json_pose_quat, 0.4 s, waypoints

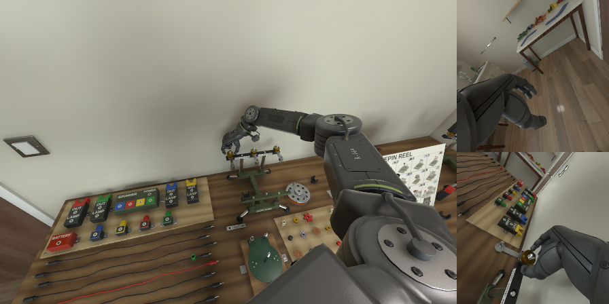R 593 -326 1025, 0 0 -100, 48 88 0, 20, tips 12 17 104, 12 62 105, 5 36 62, -8 34 56, -18 32 50. L 469 685 1109, -1 0 -100, 8 -100 0, 44, tips 12 -11 105, 20 -67 105, 6 -68 105, -8 -34 55, -18 -33 50. Base. Head -30 43. Camera 126 -41 1543, 63 -37 -68, -51 -86 0
{"right": {"position": [0.593, -0.326, 1.025], "rotation": [0.001, 0.250, 0.968, 0.000], "gripper": 0.020, "thumb": [0.012, 0.017, 0.104], "index": [0.012, 0.062, 0.105], "middle": [0.005, 0.036, 0.062], "ring": [-0.008, 0.034, 0.056], "little": [-0.018, 0.032, 0.050]}, "left": {"position": [0.469, 0.685, 1.109], "rotation": [0.001, -0.999, -0.040, 0.005], "gripper": 0.044, "thumb": [0.012, -0.011, 0.105], "index": [0.020, -0.067, 0.105], "middle": [0.006, -0.068, 0.105], "ring": [-0.008, -0.034, 0.055], "little": [-0.018, -0.033, 0.050]}, "base": [0.000, 0.000, 0.000], "head": [-0.531, 0.752]}

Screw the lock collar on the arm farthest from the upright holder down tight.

{"right": {"position": [0.594, -0.327, 1.024], "rotation": [0.001, 0.251, 0.968, -0.001], "index": [0.013, 0.062, 0.105], "little": [-0.018, 0.033, 0.050]}, "left": {"rotation": [0.004, -0.999, -0.035, 0.000], "thumb": [0.013, -0.010, 0.105], "index": [0.020, -0.066, 0.105], "ring": [-0.008, -0.034, 0.054]}, "head": [-0.530, 0.752]}
